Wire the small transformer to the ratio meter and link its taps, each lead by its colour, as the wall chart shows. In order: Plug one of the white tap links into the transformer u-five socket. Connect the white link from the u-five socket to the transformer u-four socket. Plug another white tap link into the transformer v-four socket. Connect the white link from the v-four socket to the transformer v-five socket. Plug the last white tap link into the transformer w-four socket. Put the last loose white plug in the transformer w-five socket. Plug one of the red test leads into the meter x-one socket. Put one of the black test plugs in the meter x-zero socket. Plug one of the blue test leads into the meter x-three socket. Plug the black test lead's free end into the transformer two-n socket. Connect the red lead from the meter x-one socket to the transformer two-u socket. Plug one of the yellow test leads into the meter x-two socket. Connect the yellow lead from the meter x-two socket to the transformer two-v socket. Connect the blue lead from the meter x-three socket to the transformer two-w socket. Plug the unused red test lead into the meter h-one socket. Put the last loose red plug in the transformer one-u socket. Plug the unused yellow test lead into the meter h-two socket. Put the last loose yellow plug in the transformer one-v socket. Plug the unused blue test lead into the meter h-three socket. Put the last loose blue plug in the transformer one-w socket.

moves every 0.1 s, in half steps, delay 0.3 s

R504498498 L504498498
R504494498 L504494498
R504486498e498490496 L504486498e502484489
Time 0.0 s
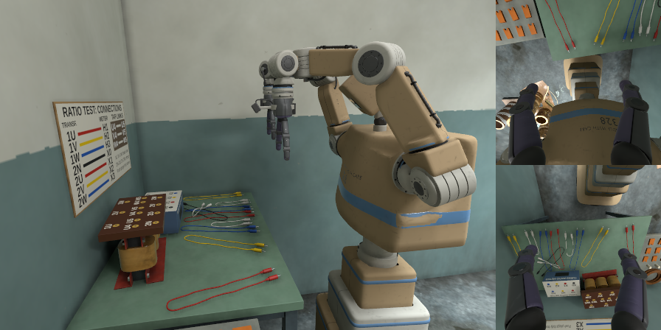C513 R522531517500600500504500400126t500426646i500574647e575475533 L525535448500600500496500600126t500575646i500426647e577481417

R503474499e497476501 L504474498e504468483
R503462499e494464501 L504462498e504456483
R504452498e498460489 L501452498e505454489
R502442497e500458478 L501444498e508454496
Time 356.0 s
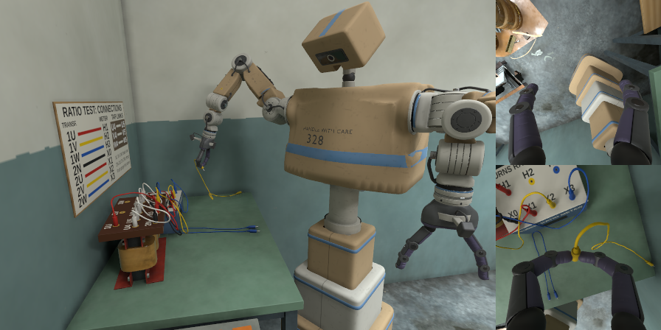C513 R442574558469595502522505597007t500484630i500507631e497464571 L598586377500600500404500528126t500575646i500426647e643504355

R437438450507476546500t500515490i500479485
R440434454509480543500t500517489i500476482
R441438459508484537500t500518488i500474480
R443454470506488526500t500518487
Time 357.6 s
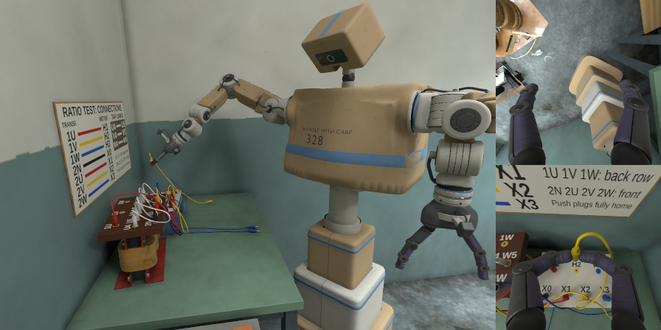C513 R395565536423563488485500599007t500484630i500507632e481484573 L598586377500600500404500528126t500575646i500426647e643504355

R498548499
R498544499
R498542499
R497540501
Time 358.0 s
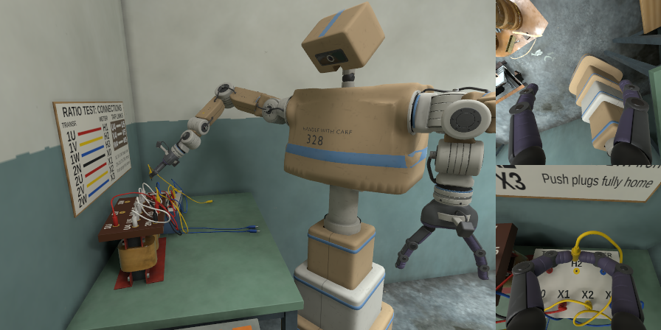C513 R392578535423563488485500599007t500484630i500507632e477494573 L598586377500600500404500528126t500575646i500426647e643504355

R497538501
R498532499
R501526498
R503514499
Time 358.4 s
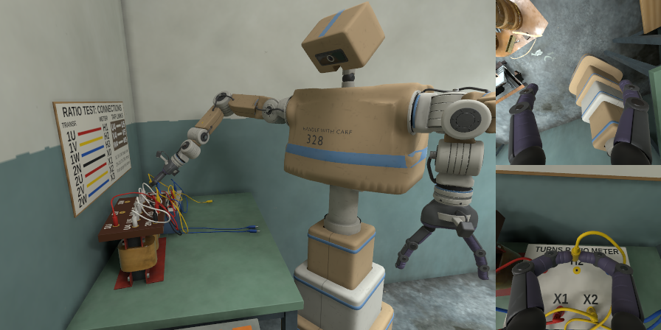C513 R391588535423563489486500599007t500484630i500507632e475503573 L598586377500600500404500528126t500575646i500426647e643504355

R503506499
hold
hold
hold
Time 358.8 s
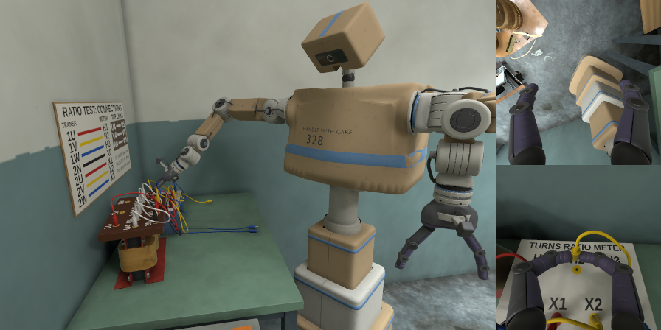C513 R391594535423563488485500599007t500484630i500507632e474509573 L598586377500600500404500528126t500575646i500426647e643504355

hold
hold
hold
hold
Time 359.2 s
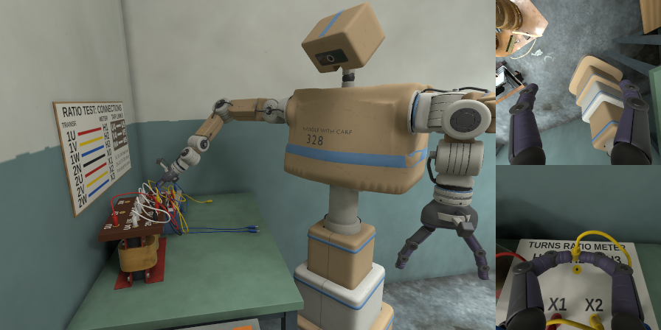C513 R391594535423563488485500599007t500484630i500507632e474510573 L598586377500600500404500528126t500575646i500426647e643504355

R504496501502500501500
R508498503503500502500
R511502505503500502500
R512502503503500502500
R511502502502500504500
